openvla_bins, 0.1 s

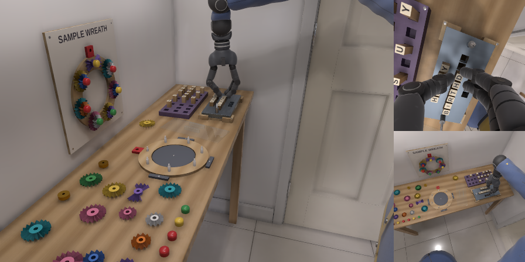R 112 -159 1253, 8 89 44, 100 -6 -5, 12, tips 0 -21 175, 15 10 176, -15 18 178. Base. Camera 478, 0 -89 -45

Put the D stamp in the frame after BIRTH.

125 123 125 128 129 129 25 128 127 128 128 128 128 128 128 128 128 128 128
